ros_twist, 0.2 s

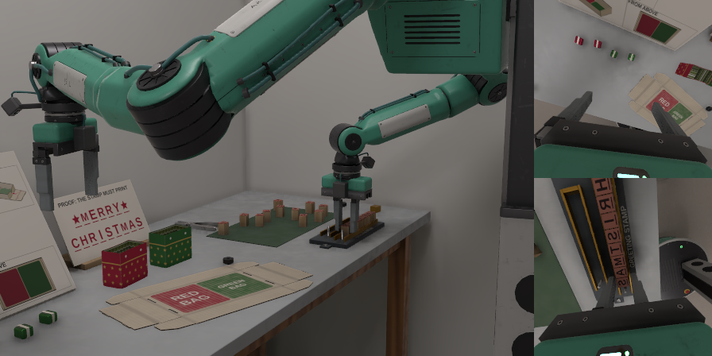R 308 -375 38, 0 0 -100, -99 17 0, 28. L 593 303 234, 0 0 -100, 0 -100 0, 110. Base. Camera -117 1284 486, 35 -92 -19, -94 -35 -1

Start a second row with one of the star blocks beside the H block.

right_twist: {linear: {x: 0.003, y: -0.001, z: 0.034}, angular: {x: 0.00, y: 0.00, z: 0.00}}
right_gripper: {position: 0.028}
left_twist: {linear: {x: 0.000, y: 0.000, z: 0.000}, angular: {x: 0.00, y: 0.00, z: 0.00}}
left_gripper: {position: 0.110}
cmd_vel: {linear: {x: 0.000, y: 0.000}, angular: {z: 0.00}}
